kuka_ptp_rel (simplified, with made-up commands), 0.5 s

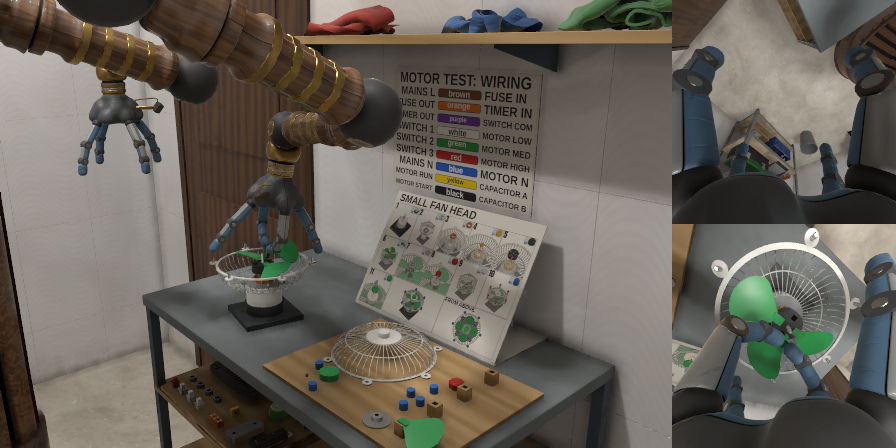R joints 17 65 -96 83 76 -79 0, 625 80 163, -14 12 -98, 40 92 5, 6, tips 0 -13 165, 129 0 170, 0 13 163, -129 0 170. L joints -18 70 87 106 -71 -98 3, 561 562 324, 0 0 -100, 0 -100 0, 195, tips 0 110 179, 110 0 179, 0 -110 179, -110 0 179. Torso joints 536. Base. Camera -330 -930 634, 73 62 -28, 64 -77 -1

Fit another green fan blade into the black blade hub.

R: PTP_REL {A1 -8.01, A2 2.65, A3 -0.74, A4 -7.78, A5 1.93, A6 -7.21, A7 -2.09}
R: GRIP(0.0)
